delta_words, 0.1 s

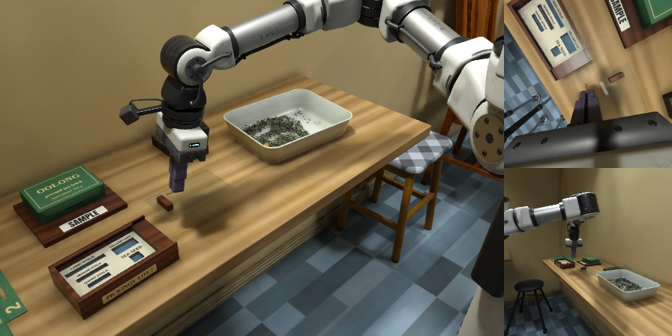R -137 489 666, -15 98 -8, -48 0 88, 3. Base. Camera 1375, 0 57 82, 100 1 0

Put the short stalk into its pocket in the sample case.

R left 38 near 51 tipaway 1 ccw 5 tipright 1 open 2 B500500500
